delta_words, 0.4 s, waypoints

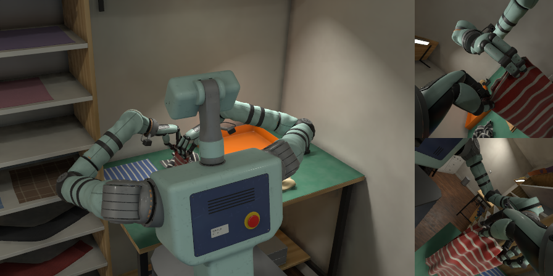R -45 752 1393, -22 97 -13, -85 -26 -47, 0, tips 13 46 103, 18 56 105, 4 57 105. L -85 753 1462, 37 91 20, -80 42 -44, 0, tips 13 -24 104, 18 -35 103, 4 -35 104. Base. Camera 1013, 1 44 90, 100 -2 0

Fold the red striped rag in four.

R right 0t502511494i499490497m500497499 L right 0t502485495i498507497m500502499 B500500500
